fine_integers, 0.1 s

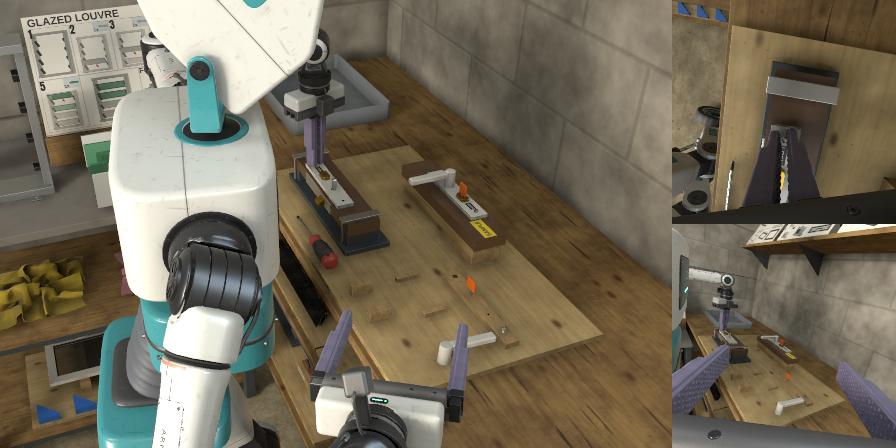R 266 -304 312, 42 90 -7, 91 -42 5, 128. L 300 506 101, 0 0 -100, 87 49 0, 8. Base. Camera 48 -974 933, 16 81 -56, 98 -20 0
26581,-30395,31171,-15692,-10582,-15105,12800,29958,50608,10097,-15920,-27044,12,762,0,0,0

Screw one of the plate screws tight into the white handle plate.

26595,-30423,31126,-15709,-10562,-15125,12800,29911,50473,10197,-21594,-22769,0,0,-8,2,-1
